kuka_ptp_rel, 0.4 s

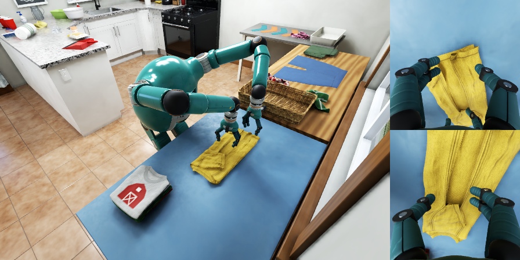R joints 133 41 -104 102 107 -66 64, 457 -5 844, 0 -1 -100, 95 31 -1, 67, tips 0 -48 146, 12 36 147, -12 37 147. L joints 134 65 -115 108 -74 61 42, 494 173 840, 1 -1 -100, 94 -34 1, 67, tips 0 48 146, 12 -36 147, -12 -36 146. Torso joints 385. Base. Camera 838 -640 1574, -52 54 -66, 73 68 -3

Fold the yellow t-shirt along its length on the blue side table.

R: PTP_REL {A1 -0.72, A2 -2.56, A3 2.24, A4 -1.08, A5 -0.24, A6 -1.88, A7 -9.98}
R: GRIP(46.3)
R: SET_thumb({thumb_x 0.0, thumb_y 8.7, thumb_z 0.0})
R: SET_index({index_x 0.0, index_y -1.4, index_z 0.1})
R: SET_middle({middle_x 0.0, middle_y -1.7, middle_z 0.1})
L: PTP_REL {A1 -1.46, A2 -0.14, A3 1.37, A4 -2.41, A5 0.11, A6 0.77, A7 -13.52}
L: GRIP(46.1)
L: SET_thumb({thumb_x 0.0, thumb_y -8.8, thumb_z 0.0})
L: SET_index({index_x 0.0, index_y 1.6, index_z 0.1})
L: SET_middle({middle_x 0.0, middle_y 1.6, middle_z 0.1})
